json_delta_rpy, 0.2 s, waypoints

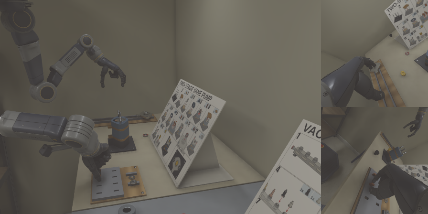R 347 -193 880, 21 6 -98, 3 100 7, 5, tips 15 33 124, 15 61 126, 7 44 74, -10 41 66, -22 39 60. L 433 343 1069, 1 -1 -100, -100 0 -1, 81, tips 15 1 124, 24 -95 125, 6 -95 125, -10 -41 66, -21 -39 60. Base. Camera 383 -959 1308, 21 94 -27, 97 -22 -2

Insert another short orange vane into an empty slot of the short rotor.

{"right": {"position": {"x": 0.0, "y": 0.4, "z": -2.0}, "rotation": {"roll": 0.1, "pitch": 0.1, "yaw": 0.0}, "grip": 0.00, "thumb": {"thumb_x": 1.0, "thumb_y": 5.0, "thumb_z": 0.0}, "index": {"index_x": 1.0, "index_y": -6.0, "index_z": 0.0}, "middle": {"middle_x": 0.0, "middle_y": 0.2, "middle_z": -0.4}, "ring": {"ring_x": 0.0, "ring_y": 0.0, "ring_z": 0.1}, "little": {"little_x": 0.2, "little_y": 0.1, "little_z": -0.6}}, "left": {"position": {"x": 0.5, "y": -0.2, "z": -0.1}, "thumb": {"thumb_x": 0.0, "thumb_y": -0.3, "thumb_z": -0.2}, "index": {"index_x": 0.0, "index_y": 0.2, "index_z": 0.0}, "middle": {"middle_x": 0.0, "middle_y": 0.2, "middle_z": 0.0}, "ring": {"ring_x": 0.0, "ring_y": 0.0, "ring_z": -0.5}, "little": {"little_x": 0.2, "little_y": 0.6, "little_z": 0.0}}}
